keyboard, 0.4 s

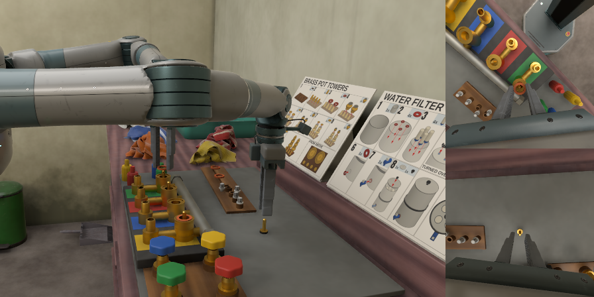R 118 380 919, 0 100 0, 9 0 -100, 28. L -159 341 1120, 1 100 0, -93 0 36, 33. Base. Camera 1277, 1 25 97, 100 -4 0

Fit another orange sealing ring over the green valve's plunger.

R> f23 s1 L> a1 f17 x4
